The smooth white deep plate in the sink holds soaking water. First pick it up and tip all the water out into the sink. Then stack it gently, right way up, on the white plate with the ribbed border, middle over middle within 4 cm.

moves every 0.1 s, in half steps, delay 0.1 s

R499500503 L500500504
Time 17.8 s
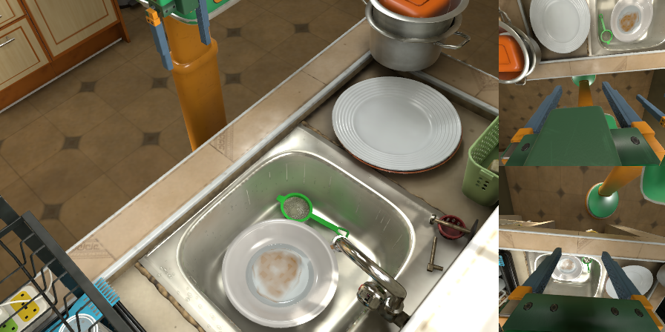C553 R461637416500600499570500571080e411581425 L517614441500600499430500428080e514573489

R500500500500502500500
R500498493500510496500
R501498478498524489500
R502498460499540482500e477532488
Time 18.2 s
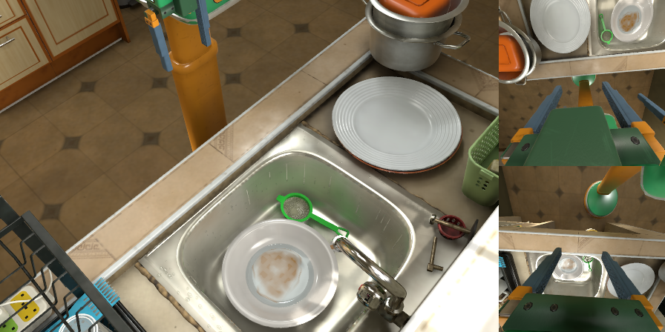C553 R461637415502600500574499568080e410581425 L517614442500600500430500428080e514573489

R499502443500556477500e471546482
R496510430504572475500e469560479
R495522420508582474500e473572474
R497536416514590476500e482584469
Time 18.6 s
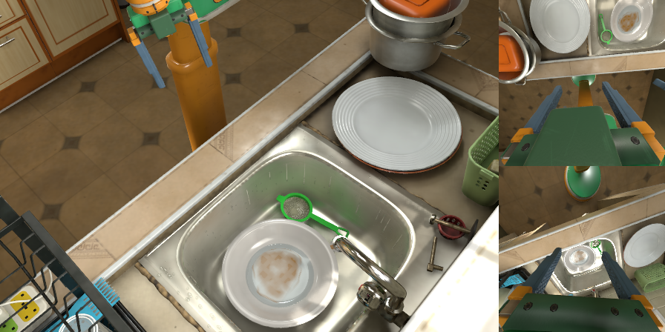C553 R460638402519598498594483529080e404591422 L517614441500600499430500428080e514573489

R502554417520594479500e494588466
R512574426526594485500e510594462
R525588436530592492500e530598459
R545594450530586499500e551592456
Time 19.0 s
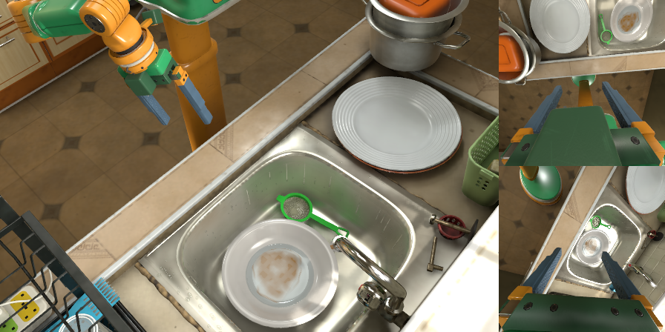C553 R461652385531595498587470461080e403610414 L517614441500600499430500428080e515573489

R561594462526578508500e569578459
R575586474518568515500e584558462
R580572483508562518500e590542468
R579554488498554520500e591526477
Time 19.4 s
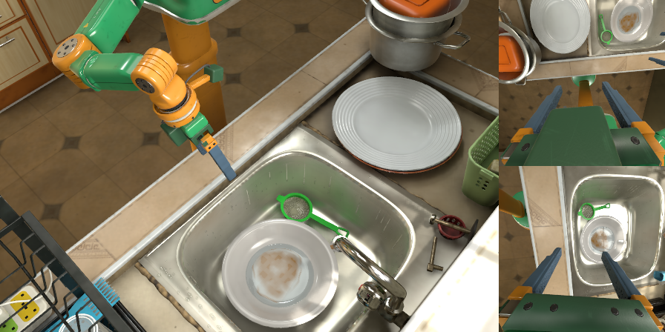C553 R477673377523597500551488415080e422629404 L517614441501600499430500428080e514573489

R576536490488546519500e590516484
R568520490481538516500e583504491
R558508489478532510500e571498495
R547498489479526508500e557492499
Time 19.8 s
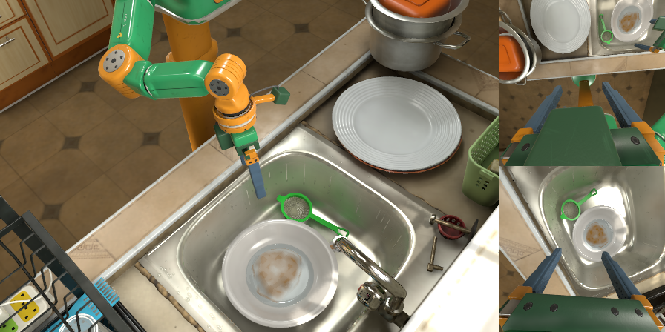C553 R490678374510599488528486405080e436630402 L517614441501600500430500428080e514573489

R534494491481518504500
R520492495487510501500
R509496499493504500500
hold
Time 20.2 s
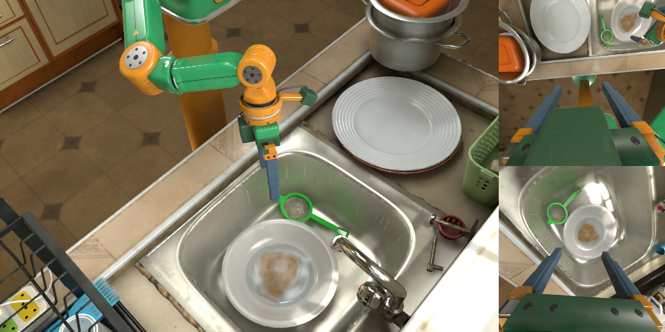C553 R496677372504597477518476405080e446629402 L517614441500600500430500428080e514573489

hold
hold
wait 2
R500498507
hold
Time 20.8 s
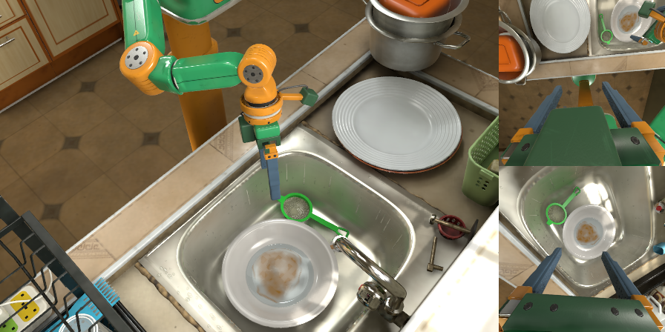C553 R496678372505597476518476405080e446629402 L517614441500600500430500428080e514573489

hold
hold
R499500503 L500504504
R500508504e504508500 L500512504e501514497
R500518504e504518500 L500520504e500524496
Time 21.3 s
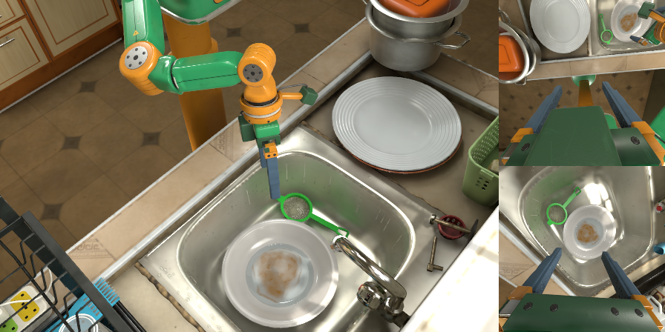C553 R496678373505597476518476405080e446629402 L517614441500600500430500428080e514573489

R499520503e503520501 L499520505e500524496
hold
hold
hold
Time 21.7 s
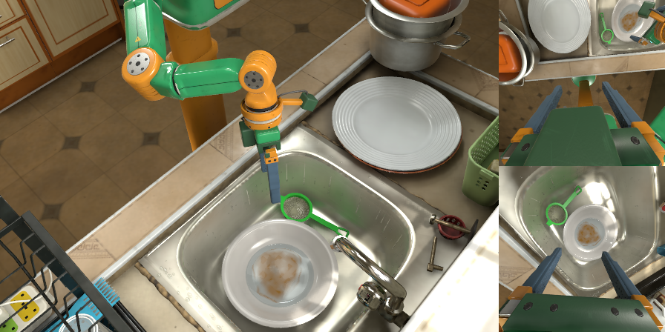C553 R496681373505597476518476405080e446633401 L517618441500600500430500428080e514577489

L500500504
hold
R499504503500500500472
R497522506503498501500
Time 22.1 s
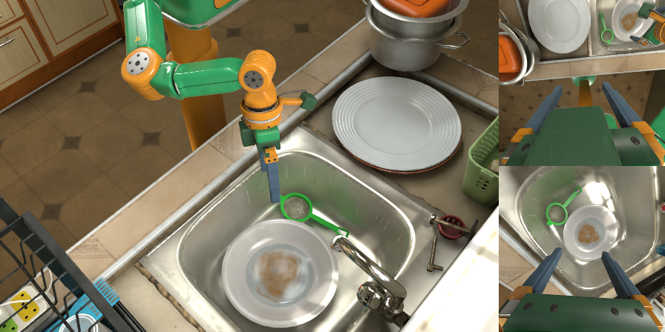C553 R496681373505597476518476405070e445633402 L517617441500600500430500428080e514577489

R492546510505496501500
R489574513507496500500
R488594514508496502500
R487602513508496502500
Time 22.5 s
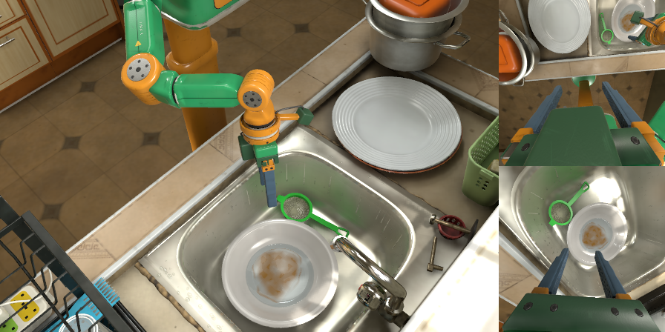C553 R494693374504598481521480404052e444636402 L517617441500600500430500428080e514577489

R488602512507496500500
R493600509
R499596505
R501584502
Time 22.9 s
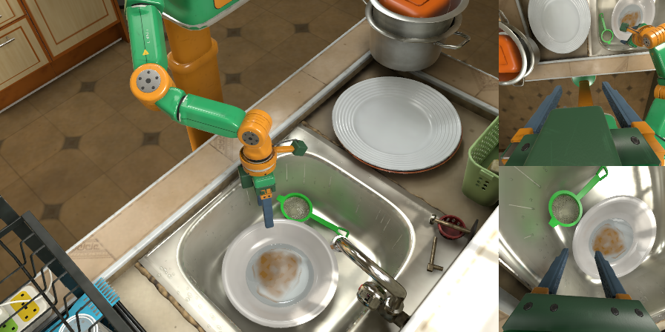C553 R492715376503599485523485404052e445644405 L517617441500600500430500428080e514577489

R502568496495500499500
R505548485486500496500
R508530474478500494500
R508512465472500491500
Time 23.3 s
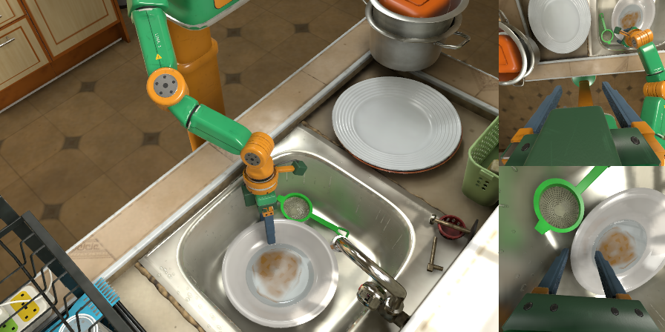C553 R493730373504597478523477405052e450651410 L517617441500600500430500428080e514577489

R510500462469500490500
R509494467472500491500
R507492477477500493500
R505492488486500496500
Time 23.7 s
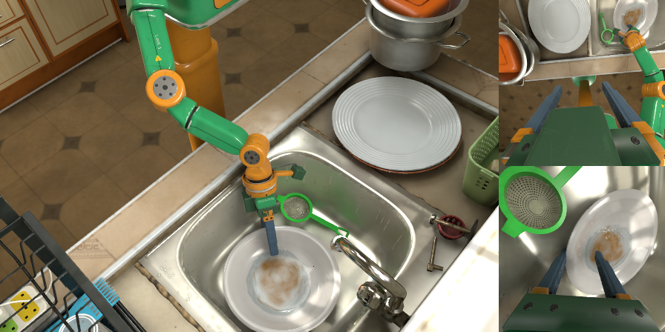C553 R495729366510592461522460411052e448652410 L517617441500600500430500428080e514577489

hold
hold
hold
hold
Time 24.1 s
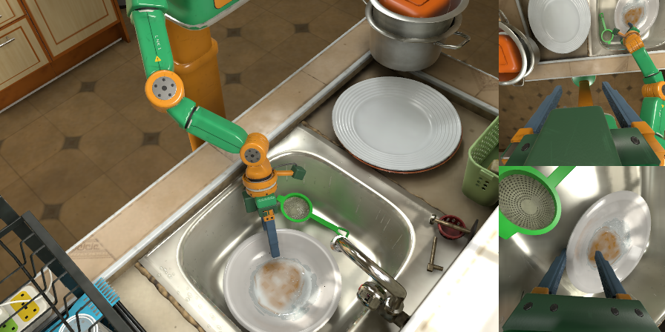C553 R495729365510590458521456413052e448652411 L517618441500600500430500428080e514577489

hold
R497498502
hold
hold
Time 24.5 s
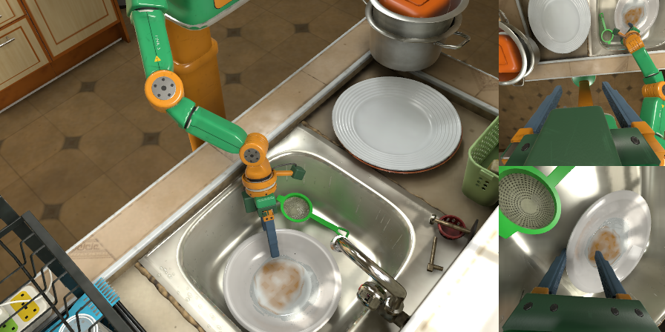C553 R495729365510590458521456413052e447652410 L517617441500600500430500428080e514577489

hold
hold
hold
hold
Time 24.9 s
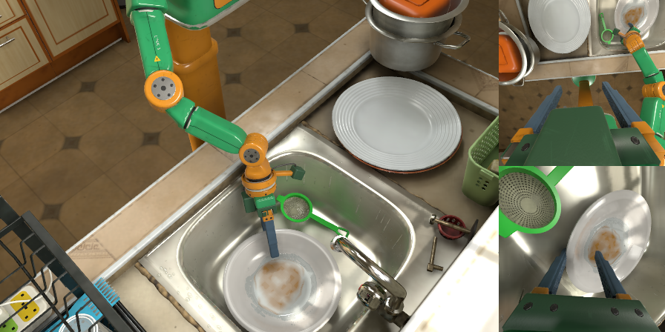C553 R495729365510590458521456413052e447652410 L517617441500600500430500428080e514577489

hold
hold
R499498503500500500460
R499498503500500500460
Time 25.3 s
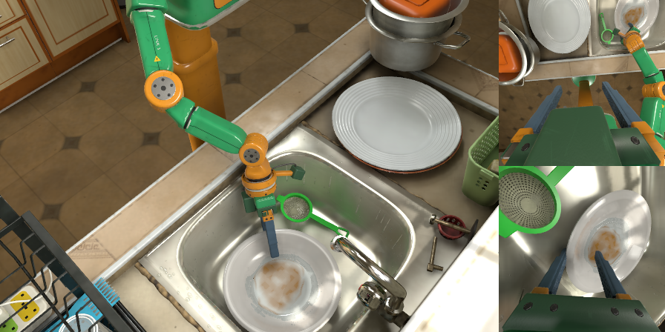C553 R495729365510590458521456413051e447652410 L517617441500600500430500428080e514577489

R499498503500500500460
R499498503500500500471
R499500503
hold
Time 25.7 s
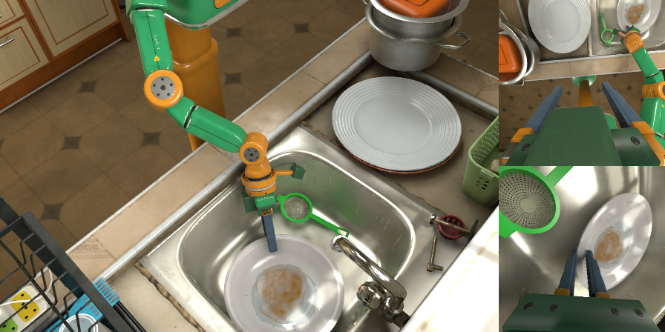C553 R495728365511589456521455413016e447652410 L517617442500600499430500428080e514577489

R499504505503500501500
hold
R498502504
R498492504500500500500
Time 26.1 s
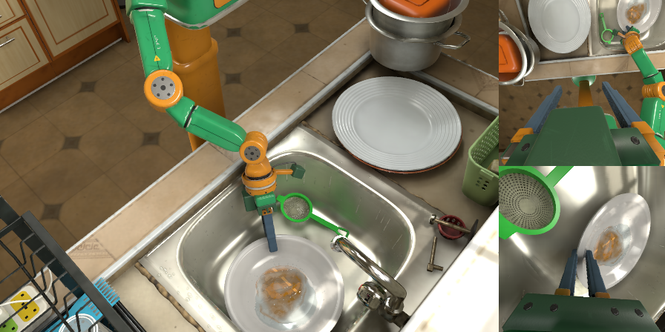C553 R495728365511589455521454414015e447652411 L517618442500600500430500428080e514577489

R498478501492500498500
R497462499482500497500
R497448499476500495500
R498438504481498495500
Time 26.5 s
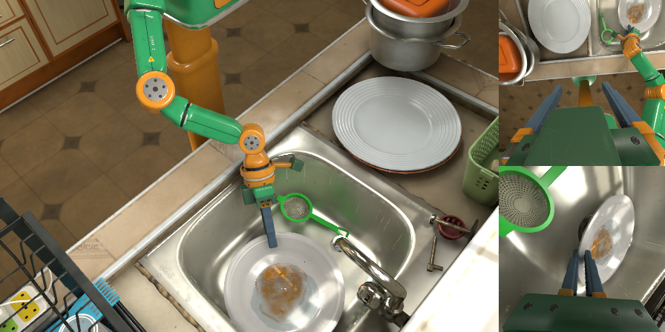C553 R495722364513582444519443420008e443652410 L517618441500600500430500428080e514577489

R499430505492498498500
R501424509508494502500
R504422511519490505500
R503436517526488508500
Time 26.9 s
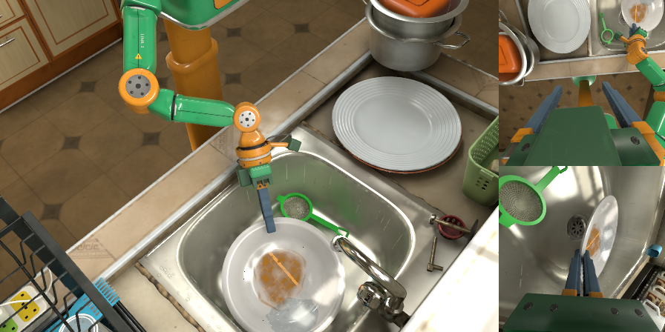C553 R495707365515581443521441422003e437647407 L517618441500600500430500428080e514577489

R502450520528490509500
R503456517529490511500
R503456517529490511500
R503452517528490512500
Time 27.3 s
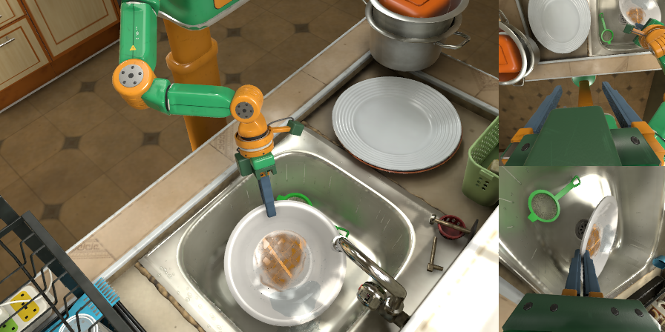C553 R496697368512593466531464412003e439640403 L517617441500600500430500428080e514576489

R501448518528490512500
R502446520528490512500
R501448518528490512500
R500456516522492510500
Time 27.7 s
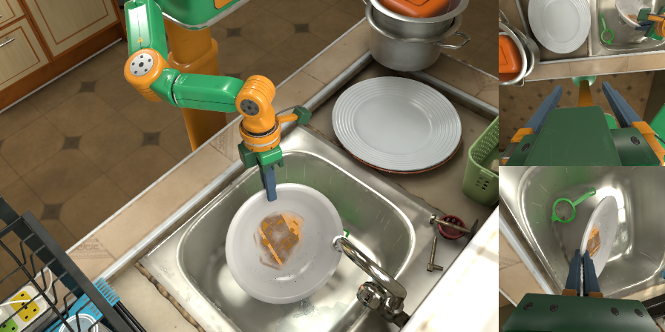C553 R496687371505599489540488409003e446633402 L517617441500600500430500428080e514576489

R500468512514494508500
R500482507
R500492504
hold
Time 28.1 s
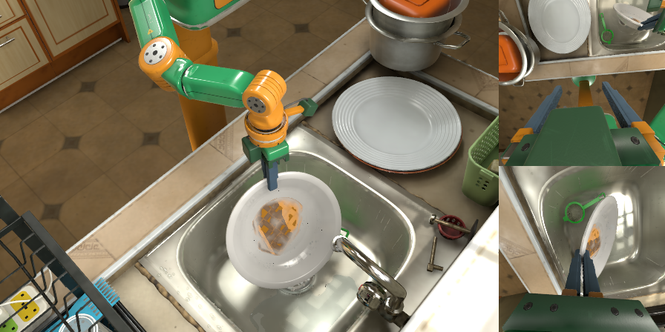C553 R496681373500600499543499410003e454628402 L517617441500600500430500428080e514576489

hold
hold
hold
hold
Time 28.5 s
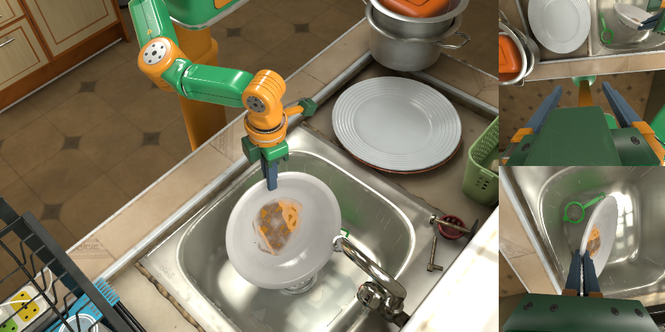C553 R496681373500600499543499410003e454628402 L517617441500600500430500428080e514576489

hold
R499498505
hold
R500498504
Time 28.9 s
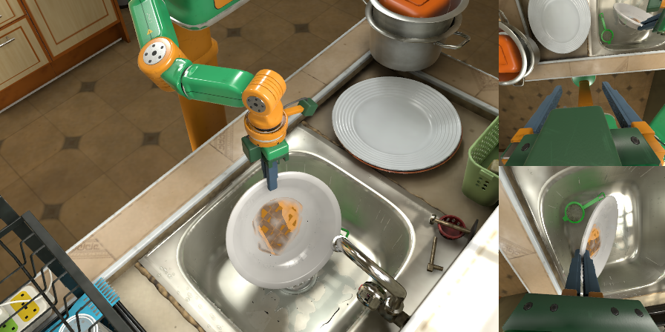C553 R496681373500600499543499410003e454628402 L517617441500600500430500428080e514576489

R500498504
hold
R501498506497500499500
R504492514490494494500
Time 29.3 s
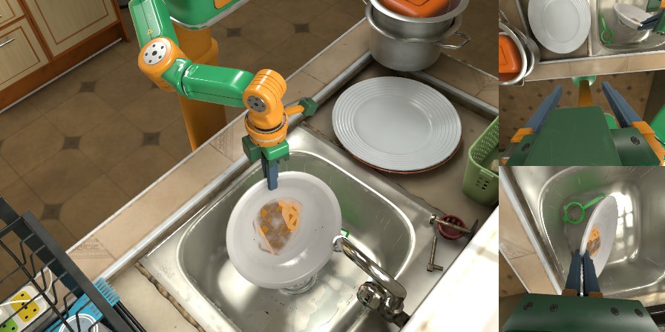C553 R496681373500600499543499410003e454628402 L517617441500600500430500428080e514576489

R507486524482490490500
R511480535476486486500
R517478545472484484500
R525476557474482483500
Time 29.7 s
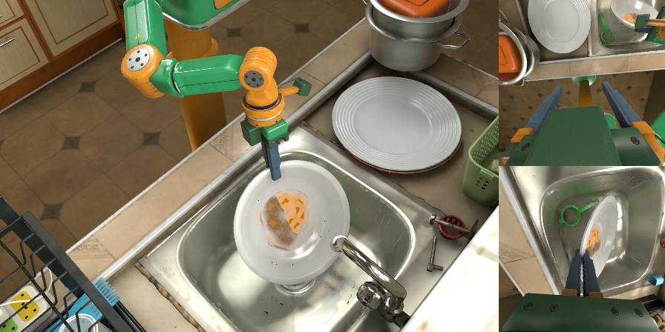C553 R499678378509598483550481415003e446630401 L517617441500600500430500428080e514576489

R532476567474482483500
R540478576474482480500
R545482585475480477500
R551486591476480479500
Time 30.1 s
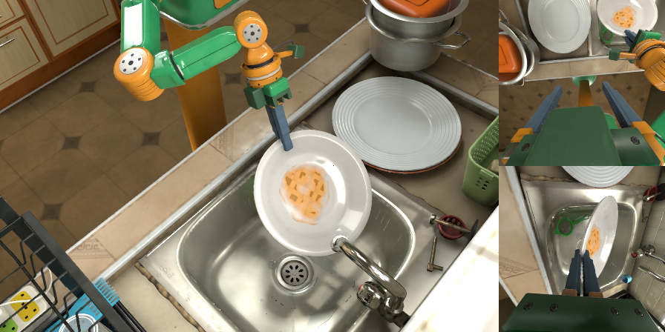C553 R506674391526590465555457429003e442632401 L517617441500600500430500428080e514577489

R556490592476478479500
R565500594480476477500
R570508596482476478500e568506520
R576516590486476480500e570488521
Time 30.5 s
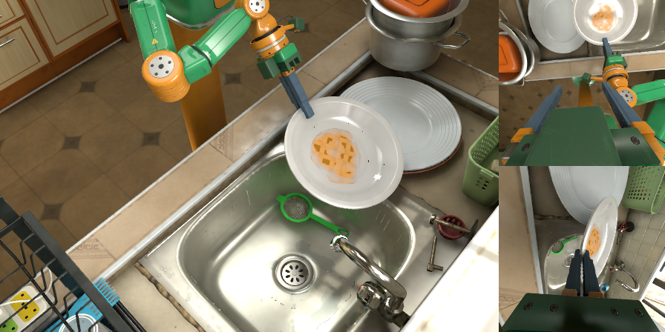C553 R520673413547576455556435449003e456636405 L517617442500600500430500428080e514577489

R579522583488474484500e570490528
R581528578492476486500
R578530573494480490500
R567532563496484493500e551506540
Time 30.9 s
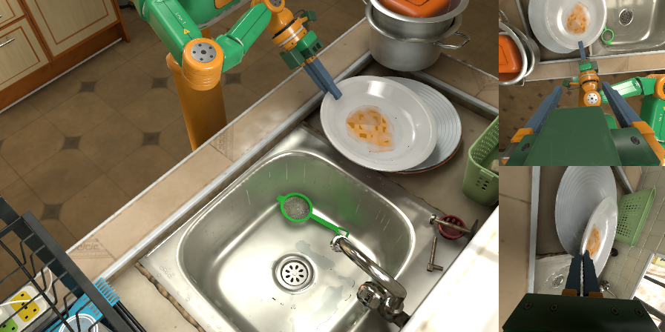C553 R535678427560569458557427461003e467636410 L517618442500600500430500428080e514577489

R553530547499486494500e537498532
R529524525
R508520509
R498516501
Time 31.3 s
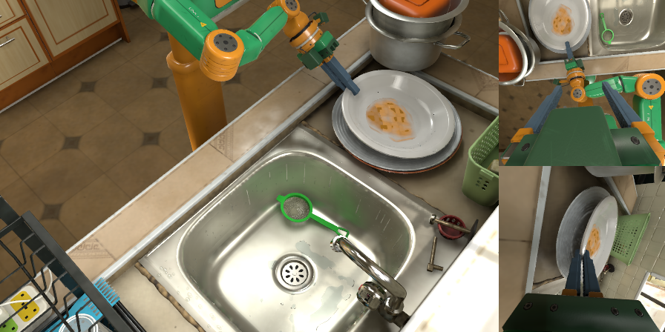C553 R545685435564567462557425466003e475638417 L517618442500600500430500428080e514576489

R498514501e504498502
R498512501e505492501
R498510501e505492501
R498508501e503496501
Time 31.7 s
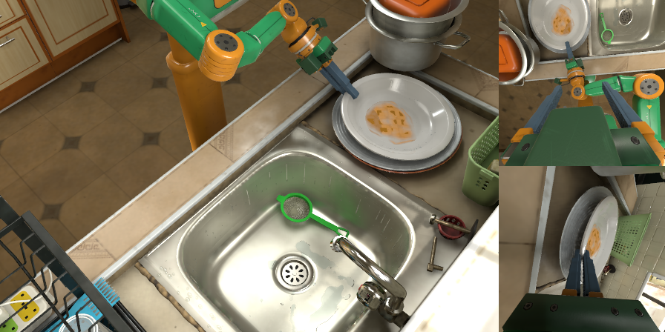C553 R545687435566565462556424467003e476638417 L517617442500600499430500428080e514577489

Re503496501
hold
hold
hold
